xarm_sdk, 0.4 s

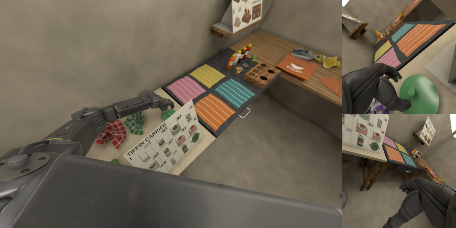R 60 -401 987, 0 0 -100, 100 0 0, 81, tips 13 -10 103, 18 89 104, 3 90 105, -11 90 102, -24 88 86. L 552 105 883, -1 0 -100, -80 60 0, 50, tips 13 -8 104, 20 -70 105, 6 -71 105, -8 -34 56, -18 -33 50. Base. Head 10 58. Camera 120 10 1539, 52 9 -85, 17 -98 0
right.set_servo_cartesian([59.8, -400.8, 987.4, -179.9, 0.0, 90.0])
right.set_gripper_position(850)
right.move_thumb(12.5, -10.4, 103.3)
right.move_index(17.7, 89.0, 104.3)
right.move_middle(3.3, 89.6, 105.3)
right.move_ring(-10.5, 89.9, 102.2)
right.move_little(-23.7, 87.9, 85.8)
left.set_servo_cartesian([552.2, 105.1, 882.9, 179.7, -0.4, -126.5])
left.set_gripper_position(526)
left.move_thumb(13.0, -8.2, 104.2)
left.move_index(20.1, -70.2, 105.2)
left.move_middle(5.6, -71.1, 105.1)
left.move_ring(-8.3, -33.9, 55.6)
left.move_little(-18.1, -32.7, 50.1)
base.move(0.0, 0.0, 0.0)
head.move(10.0, 58.0)

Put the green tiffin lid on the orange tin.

right.set_servo_cartesian([59.8, -400.6, 987.4, -179.9, 0.0, 90.0])
left.set_servo_cartesian([552.1, 99.0, 877.3, 179.9, -0.3, -126.5])
left.set_gripper_position(528)
left.move_thumb(13.1, -8.7, 104.2)
left.move_index(20.1, -70.4, 105.2)
left.move_middle(5.7, -71.3, 105.0)
left.move_ring(-8.4, -34.2, 55.8)
left.move_little(-17.9, -32.8, 50.1)
base.move(-0.1, 0.0, 0.0)
head.move(10.1, 57.9)
